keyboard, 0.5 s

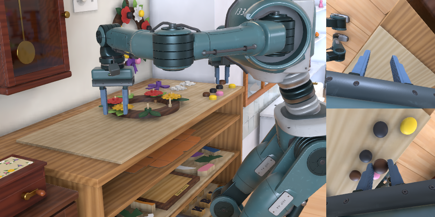R 242 432 1871, -1 100 0, 97 1 25, 31. L -147 346 1185, 0 100 0, -100 0 6, 46. Base. Camera 492, -1 28 96, 100 4 0

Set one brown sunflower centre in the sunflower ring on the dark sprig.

R> a88 r18 s64 x31
